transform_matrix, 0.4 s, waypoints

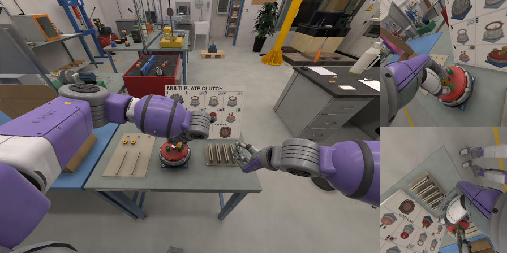R 410 -91 1021, 75 57 -33, -36 -6 -93, 14, tips 14 23 124, 24 50 125, 7 52 125, -10 43 56. L 403 148 986, 0 0 -100, -42 -91 0, 21, tips 15 -29 125, 24 -65 126, 7 -65 126, -10 -40 66. Base. Head 14 45. Camera 83 19 1437, 69 17 -70, 24 -97 0
right matrix: 0.553 -0.360 0.751 0.410 -0.817 -0.057 0.574 -0.091 -0.164 -0.931 -0.325 1.021; gripper: 0.014; thumb: 0.014 0.023 0.124; index: 0.024 0.050 0.125; middle: 0.007 0.052 0.125; ring: -0.010 0.043 0.056
left matrix: 0.907 -0.422 0.001 0.403 -0.422 -0.907 0.003 0.148 -0.001 -0.003 -1.000 0.986; gripper: 0.021; thumb: 0.015 -0.029 0.125; index: 0.024 -0.065 0.126; middle: 0.007 -0.065 0.126; ring: -0.010 -0.040 0.066
base: 0.000 0.000 0.000
head: 0.240 0.779

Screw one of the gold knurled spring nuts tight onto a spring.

right matrix: 0.553 -0.360 0.752 0.410 -0.817 -0.057 0.574 -0.091 -0.164 -0.931 -0.326 1.021; thumb: 0.013 0.023 0.124; index: 0.024 0.050 0.126
left matrix: 0.849 -0.529 0.001 0.404 -0.529 -0.849 0.002 0.148 -0.001 -0.002 -1.000 0.986; gripper: 0.003; thumb: 0.017 -0.046 0.120; index: 0.023 -0.057 0.124; middle: 0.006 -0.057 0.123; ring: -0.010 -0.040 0.063
